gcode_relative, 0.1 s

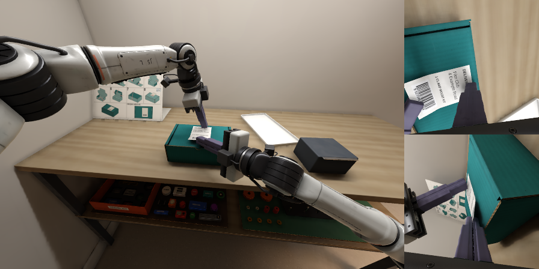R 529 39 93, 70 68 -22, -31 2 -95, 0. L 634 34 97, 27 -22 -94, 96 -3 28, 0. Base. Head 4 34. Camera 158 7 365, 83 6 -55, 7 -100 0

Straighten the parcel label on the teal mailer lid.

T1 G91 G1 X0.2 Y-0.3 Z-0.3 A0.0 B0.0 C0.0 S10.1
T2 G91 G1 X-0.2 Y0.4 Z-0.7
